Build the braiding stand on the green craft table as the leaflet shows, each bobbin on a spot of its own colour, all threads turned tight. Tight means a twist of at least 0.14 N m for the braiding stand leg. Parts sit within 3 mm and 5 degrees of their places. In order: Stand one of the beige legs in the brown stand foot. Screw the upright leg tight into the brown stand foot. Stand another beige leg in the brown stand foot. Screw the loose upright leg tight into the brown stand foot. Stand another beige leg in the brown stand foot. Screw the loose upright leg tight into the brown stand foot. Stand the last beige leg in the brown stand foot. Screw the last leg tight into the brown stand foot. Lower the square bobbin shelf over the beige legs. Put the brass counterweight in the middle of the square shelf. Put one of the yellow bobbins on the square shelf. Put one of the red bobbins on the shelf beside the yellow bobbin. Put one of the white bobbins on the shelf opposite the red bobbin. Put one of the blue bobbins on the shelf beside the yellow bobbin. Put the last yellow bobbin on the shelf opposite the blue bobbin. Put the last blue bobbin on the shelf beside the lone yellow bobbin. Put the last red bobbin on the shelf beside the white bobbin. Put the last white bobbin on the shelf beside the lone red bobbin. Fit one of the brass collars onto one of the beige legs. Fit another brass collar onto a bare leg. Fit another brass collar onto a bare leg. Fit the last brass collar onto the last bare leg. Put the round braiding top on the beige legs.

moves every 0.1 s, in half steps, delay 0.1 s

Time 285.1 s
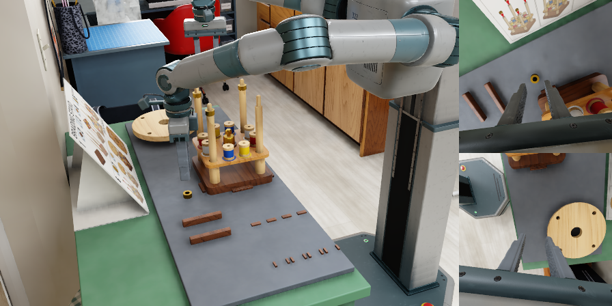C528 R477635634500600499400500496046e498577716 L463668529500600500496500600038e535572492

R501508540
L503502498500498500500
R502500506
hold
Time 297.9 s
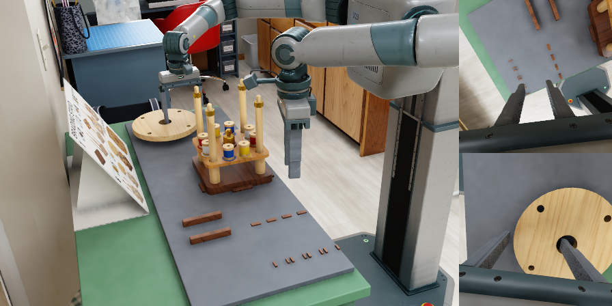C528 R452677637500600500405500468108e494596711 L527637480500600500496500600045e605559445

hold
R503500500
hold
R503498500500500500460
R501498502500500500460
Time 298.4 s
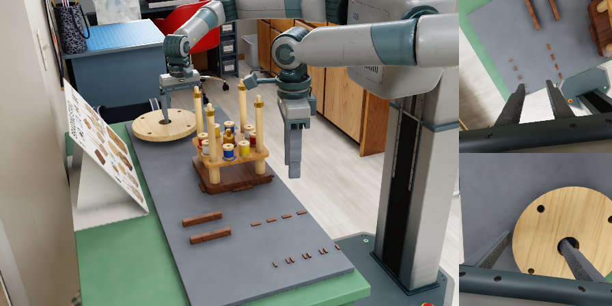C528 R452679637500600500405500468108e494597711 L527637480500600500496500600045e605559445

R501498502500500500460
R501498502500500500490
R501498502500500500490
R501498502500500500490
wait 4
R503478500
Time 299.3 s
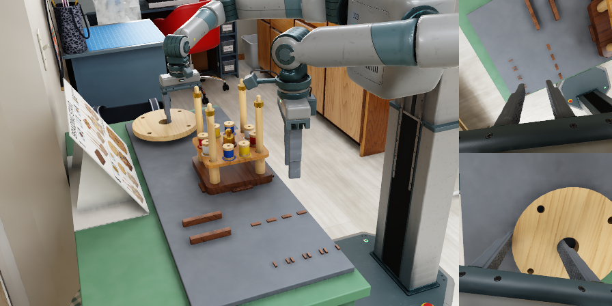C528 R452679637500600500405500468092e494597711 L527637480500600500496500600045e605559445

R503456500
R502430496
R507410492
R515394480
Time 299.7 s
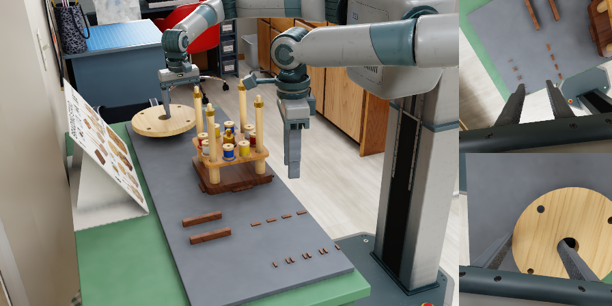C528 R452673637501600500405501468092e494596711 L527638480500600500496500600045e605559445

R525386470e490448485 Le494498502
R532380460e487444474
R535380454e488440471
R537380453500502503500
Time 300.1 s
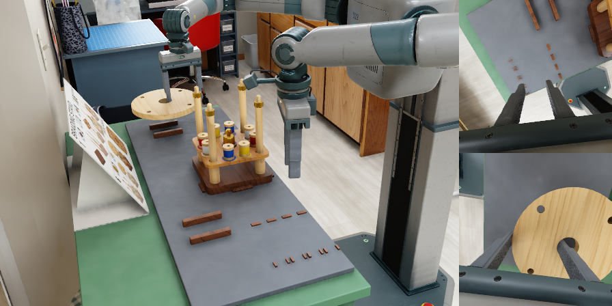C528 R456656633501600500405501468093e493588709 L527637480500600500496500600045e605559446

R540378453
R540378453
R540378451
R542384447
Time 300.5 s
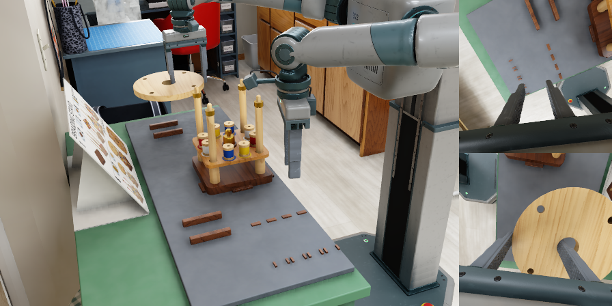C528 R462637625500600500405500469092e492579705 L527637480500600500496500600045e605558446

R547390440
R555402431
R563414422e488444433
R569432413e487448421
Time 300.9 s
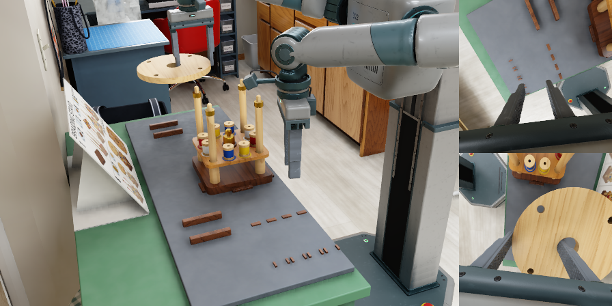C528 R469621615500600501405500469092e490570697 L527637480500600500496500600045e605558446

R574446406e487454416
R577464401e487464409
R580478399498500501500e487472403
R582488397e489476402
